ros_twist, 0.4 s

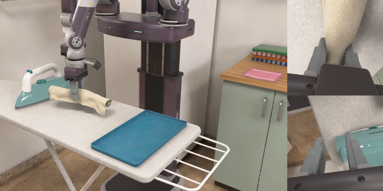R 320 -167 998, 0 0 -100, 100 -4 0, 36. L 444 -19 951, 2 -1 -100, -96 -27 -1, 30. Base. Camera 1226 852 1425, -76 -53 -38, -58 82 1

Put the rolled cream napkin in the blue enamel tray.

right_twist: {linear: {x: 0.001, y: 0.001, z: 0.000}, angular: {x: 0.00, y: 0.00, z: 0.00}}
right_gripper: {position: 0.036}
left_twist: {linear: {x: 0.012, y: 0.209, z: 0.017}, angular: {x: -0.01, y: 0.01, z: 0.96}}
left_gripper: {position: 0.027}
cmd_vel: {linear: {x: 0.000, y: 0.000}, angular: {z: 0.000}}
